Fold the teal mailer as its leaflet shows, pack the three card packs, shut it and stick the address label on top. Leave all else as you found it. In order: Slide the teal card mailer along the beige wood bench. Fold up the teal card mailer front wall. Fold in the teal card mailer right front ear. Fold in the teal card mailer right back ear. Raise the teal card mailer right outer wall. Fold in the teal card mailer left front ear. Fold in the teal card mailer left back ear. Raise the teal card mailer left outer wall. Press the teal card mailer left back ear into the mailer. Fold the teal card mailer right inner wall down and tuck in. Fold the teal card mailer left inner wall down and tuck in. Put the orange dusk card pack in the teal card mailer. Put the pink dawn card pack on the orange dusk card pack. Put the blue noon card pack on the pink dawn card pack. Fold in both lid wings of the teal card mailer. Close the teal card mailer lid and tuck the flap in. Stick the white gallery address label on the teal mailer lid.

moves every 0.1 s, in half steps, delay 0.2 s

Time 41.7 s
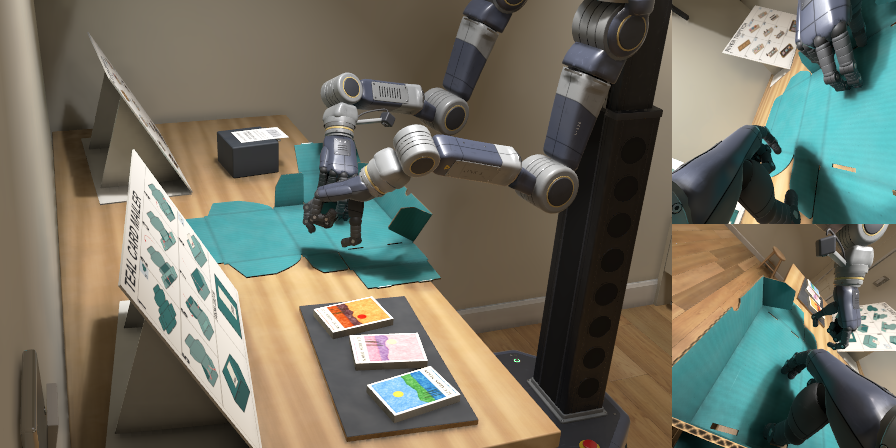C525 R505677635485599496514498401072t514502624i523590625m506590625r490541565l479540558e564647705 L499671581472594481585515449036t515488611i516419612m506457574r490460566l478461559e600650604

L501528490500506503500
L500516503
hold
hold
hold
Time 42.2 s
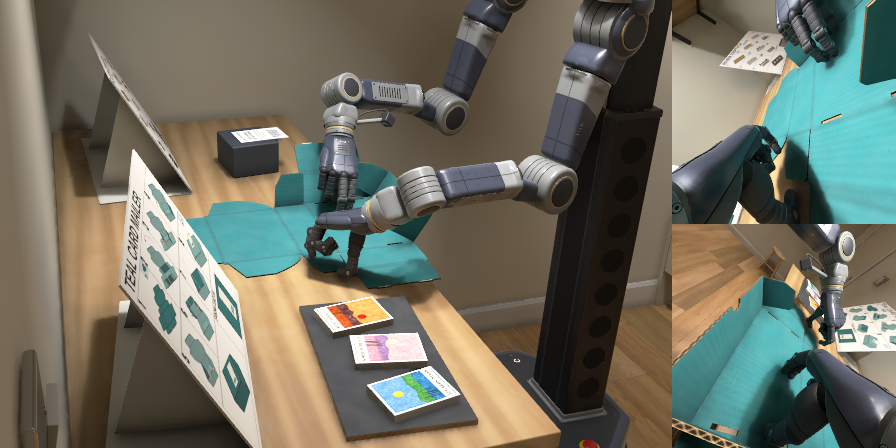C525 R505677635485599496514498401072t514502624i523590625m506590625r490541565l479540558e564647705 L499679573463592486575521437035t515487611i516419612m506457574r490460566l478461559e599648600

L498504509t501501501
L495504514
L494504516t502501501
L495504517
L497504516
L496504513
